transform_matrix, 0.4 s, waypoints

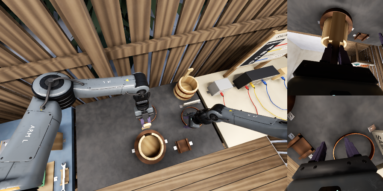R 377 -311 865, 3 21 -98, 98 -18 0, 60. L 335 -15 1040, -57 -15 -81, 26 -97 0, 25. Base. Head 0 66. Camera 219 0 1707, 41 0 -91, 0 -100 0
right matrix: 0.174 0.984 0.033 0.377 0.962 -0.177 0.209 -0.311 0.211 -0.004 -0.977 0.865; gripper: 0.060
left matrix: 0.782 0.255 -0.568 0.335 0.207 -0.967 -0.148 -0.015 -0.587 -0.002 -0.809 1.040; gripper: 0.025
base: 0.000 0.000 0.000
head: -0.001 1.152

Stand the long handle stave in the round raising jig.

right matrix: 0.174 0.984 0.034 0.378 0.962 -0.177 0.209 -0.310 0.212 -0.004 -0.977 0.865
left matrix: 0.783 0.254 -0.568 0.305 0.204 -0.967 -0.151 -0.023 -0.588 0.002 -0.809 1.018; gripper: 0.000
base: 0.000 -0.001 0.000
